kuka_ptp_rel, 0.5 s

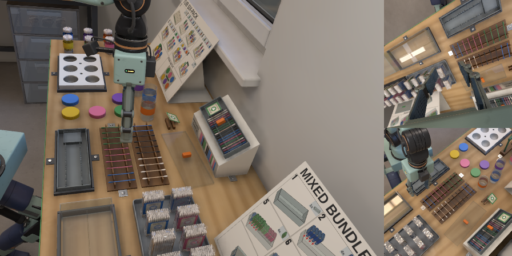R joints -13 1 -12 93 -7 85 -4, 427 -29 227, 3 -13 -99, -10 99 -13, 60. Torso joints 135. Camera 480 -592 701, 13 77 -63, 98 -2 18

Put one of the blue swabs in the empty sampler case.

PTP_REL {A1 -4.01, A2 1.34, A3 4.83, A4 19.77, A5 -10.15, A6 -19.93, A7 9.27}
GRIP(11.5)
